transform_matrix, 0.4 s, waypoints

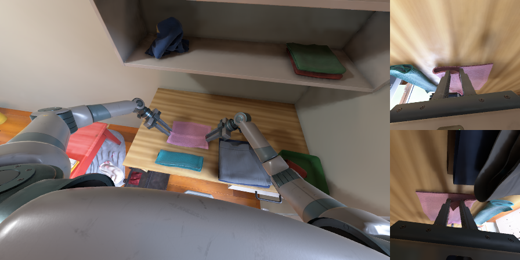R 538 -2 832, -11 62 -78, -99 -2 12, 28. L 536 263 831, -11 -64 -76, 99 -4 -12, 28. Base. Head 10 58. Camera 123 14 1583, 52 9 -85, 17 -98 0
right matrix: -0.055 -0.992 -0.109 0.538 -0.786 -0.024 0.618 -0.002 -0.616 0.120 -0.779 0.832; gripper: 0.028
left matrix: -0.049 0.992 -0.114 0.536 0.766 -0.036 -0.641 0.263 -0.640 -0.118 -0.759 0.831; gripper: 0.028
base: 0.000 0.000 0.000
head: 0.174 1.013

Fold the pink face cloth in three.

right matrix: -0.040 -0.995 -0.091 0.567 -0.827 -0.019 0.562 -0.004 -0.561 0.098 -0.822 0.874; gripper: 0.041
left matrix: -0.034 0.995 -0.093 0.566 0.811 -0.027 -0.585 0.266 -0.585 -0.096 -0.806 0.873; gripper: 0.041
